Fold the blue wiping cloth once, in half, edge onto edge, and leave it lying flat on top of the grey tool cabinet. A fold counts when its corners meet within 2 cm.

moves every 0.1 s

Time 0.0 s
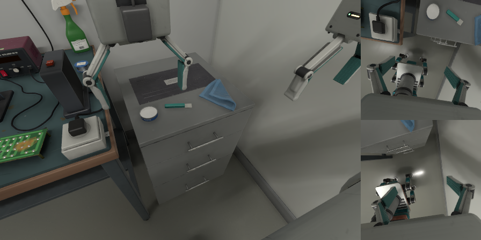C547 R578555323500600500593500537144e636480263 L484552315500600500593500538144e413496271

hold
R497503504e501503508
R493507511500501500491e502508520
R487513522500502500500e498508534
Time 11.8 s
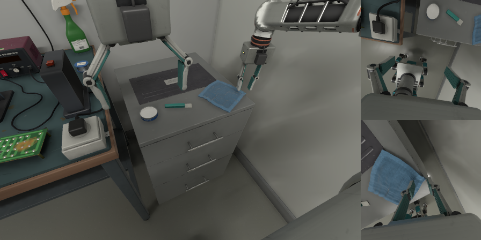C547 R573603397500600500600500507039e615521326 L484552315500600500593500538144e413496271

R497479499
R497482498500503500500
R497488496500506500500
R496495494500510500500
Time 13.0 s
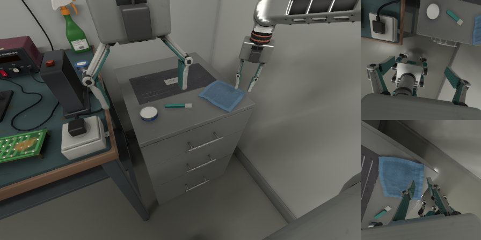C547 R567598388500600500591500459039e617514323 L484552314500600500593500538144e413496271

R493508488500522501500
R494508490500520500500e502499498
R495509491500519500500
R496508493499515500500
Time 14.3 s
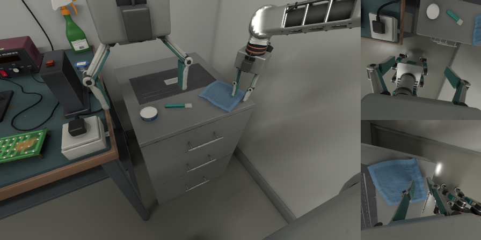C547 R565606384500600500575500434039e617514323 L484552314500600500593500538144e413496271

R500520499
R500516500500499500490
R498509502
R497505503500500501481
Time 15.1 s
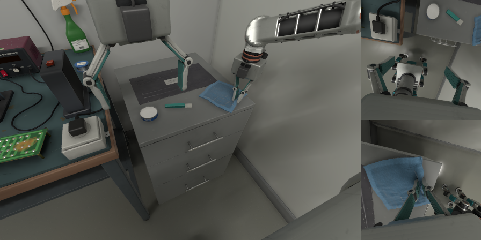C547 R563611385500600500576500435009e615516325 L484552314500600500593500538144e413496271

R494504505500500500495
R494504505
hold
hold
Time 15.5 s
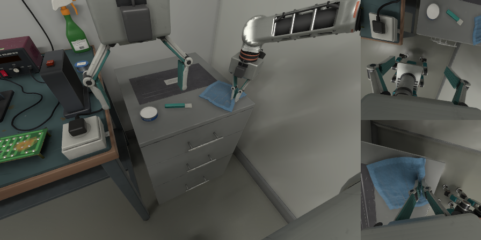C547 R561612387500600500576500435003e612516327 L484552314500600500593500538144e413496271

R499504501499500500490
hold
hold
hold
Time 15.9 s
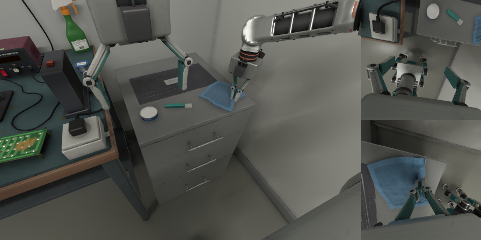C547 R561612387500600500576500435003e612516327 L484552314500600500593500538144e413496271

hold
hold
R499497501
R498489503500500500500
R494477506501500501500e499493498
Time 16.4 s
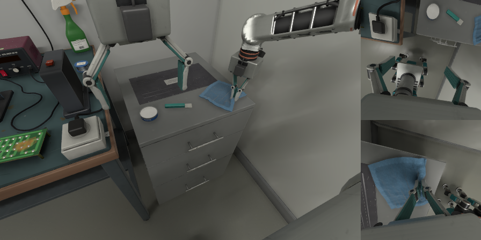C547 R561610387500600500576500435003e612516326 L484552314500600500593500538144e413496270

R490467510503500503500e500491497
R485465514505500505500
R480470519506500507500
R474481524508500509500
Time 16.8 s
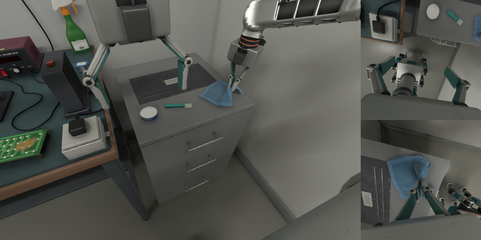C547 R556600392494600505575508435003e612513326 L484552315500600500593500538144e413496271

R471492527509500511500
R471506526509499510500
R474516525508500509500
R479521520
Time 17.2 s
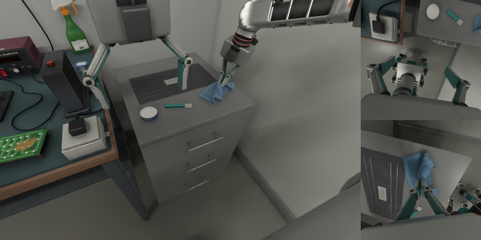C547 R547601400484598513574521436003e609515328 L484552314500600500593500538144e413496271

R485519514504500504500
R492513508
hold
hold
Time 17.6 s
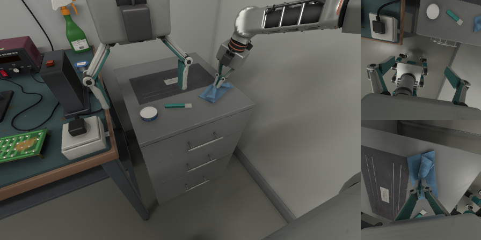C547 R544605403482597516573524436003e607518330 L484552314500600500593500538144e413496271

hold
hold
R503501497500500500512
R505501495500500500526
R507502494
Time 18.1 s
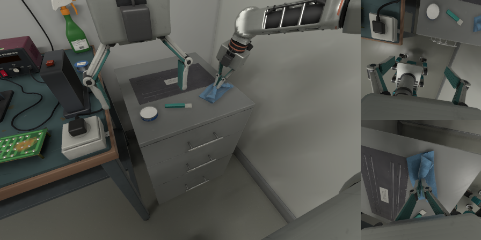C547 R544606403482597516573524437008e607518330 L484552314500600500593500538144e413496271

R506502495
R498503501
R489502509e489505506
R481499516
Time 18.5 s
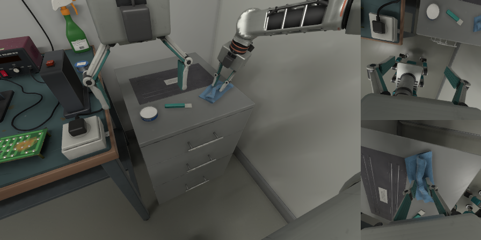C547 R544606403482597516573524437029e607518330 L484552315500600500593500538144e413496271

R478494518500500500513
R480483517
R483471514500500500540
R489460509
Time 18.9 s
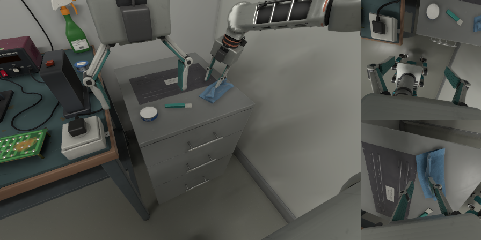C547 R538602408482597516573524437056e600518333 L484552314500600500593500538144e413496271

R494453505500500500524
R498455502
R500462500e503490495
R501476499
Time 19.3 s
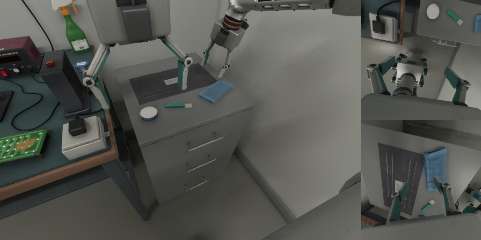C547 R537588409482597516573524437080e598512332 L484552315500600500593500538144e413496271

hold
hold
hold
hold
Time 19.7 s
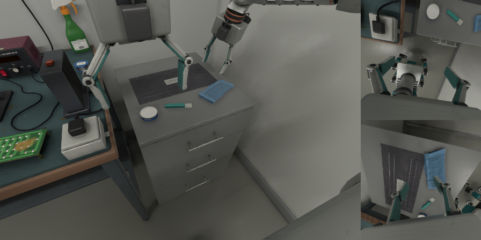C547 R537584409482597516573524437080e599512331 L484552314500600500593500538144e413496270

hold
hold
hold
hold
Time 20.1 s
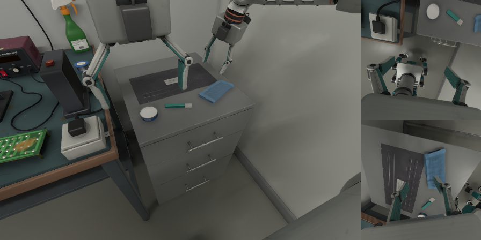C547 R537584409482597516573524437080e599512331 L484552314500600500593500538144e413496270

hold
hold
hold
hold
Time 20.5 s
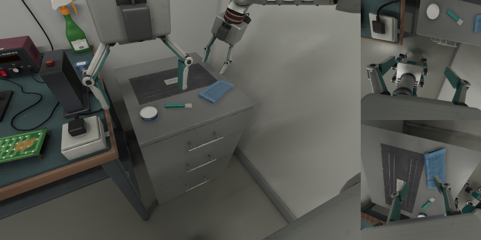C547 R537584409482597516573524437080e599512331 L484552314500600500593500538144e413496270

hold
hold
hold
hold
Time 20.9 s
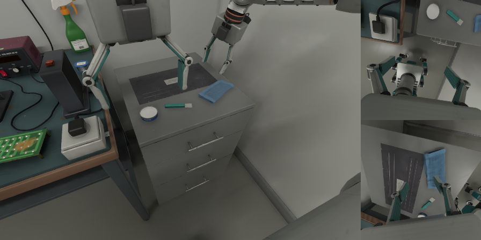C547 R537584409482597516573524437080e599512331 L484552314500600500593500538144e413496270

done
